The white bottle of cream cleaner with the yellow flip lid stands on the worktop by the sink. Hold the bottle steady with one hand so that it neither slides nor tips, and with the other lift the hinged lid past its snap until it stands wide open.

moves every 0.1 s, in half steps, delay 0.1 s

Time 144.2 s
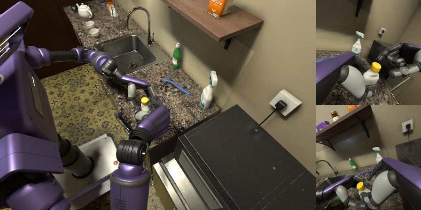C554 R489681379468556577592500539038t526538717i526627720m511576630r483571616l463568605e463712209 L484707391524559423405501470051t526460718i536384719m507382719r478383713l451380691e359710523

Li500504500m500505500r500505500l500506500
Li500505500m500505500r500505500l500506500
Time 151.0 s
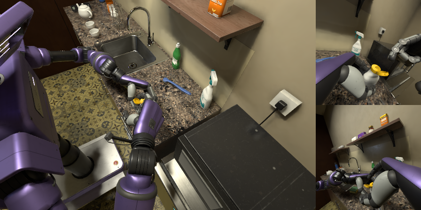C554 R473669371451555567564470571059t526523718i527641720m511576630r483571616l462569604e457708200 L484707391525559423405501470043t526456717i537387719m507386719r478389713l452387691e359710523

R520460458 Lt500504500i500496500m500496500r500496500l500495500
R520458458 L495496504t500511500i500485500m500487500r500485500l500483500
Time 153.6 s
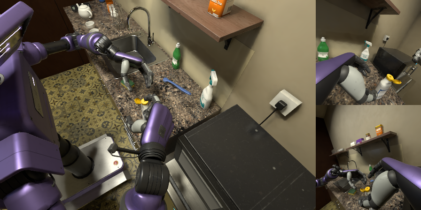C554 R481655356450556567563471572062t526521718i527643720m511576630r483571616l462569604e457704198 L475690422524559423404501471084t526473717i537362719m507363719r478362713l452359691e338693543

hold
hold
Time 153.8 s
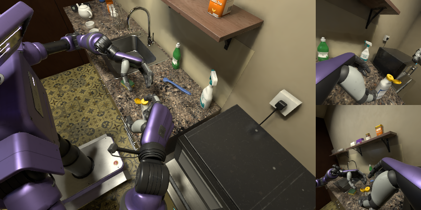C554 R481655356450556567563471572062t526521718i527643720m511576630r483571616l462569604e457704198 L475690422524559423404501471084t526473717i537362719m507363719r478362713l452359691e338693543

hold
hold
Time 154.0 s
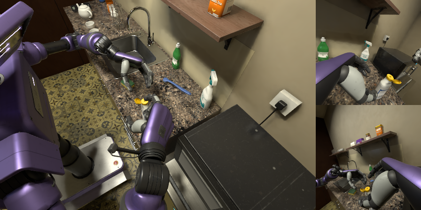C554 R481655356450556567563471572062t526521718i527643720m511576630r483571616l462569604e457704198 L475690422524559423404501471084t526473717i537362719m507363719r478362713l452359691e338693543

hold
hold
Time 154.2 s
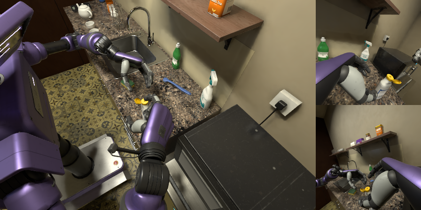C554 R481655356450556567563471572062t526521718i527643720m511576630r483571616l462569604e457704198 L475690422524559423404501471084t526473717i537362719m507363719r478362713l452359691e338693543

done
